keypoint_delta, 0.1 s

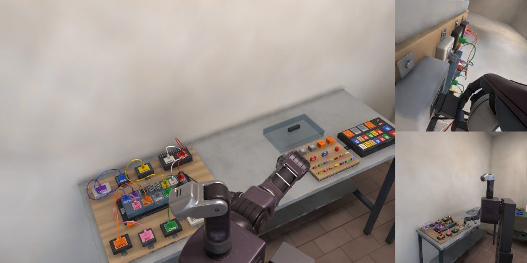R 5 1223 1001, -38 39 84, -93 -16 -34, 0, tips 14 31 91, 17 44 92, 6 38 53, -9 36 47, -19 35 42. Base. Camera 1311, -4 65 75, 100 6 0

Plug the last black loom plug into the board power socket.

R503502495499500500499500500t502506497i500494497m500500500r500500500l501499501 B500500500
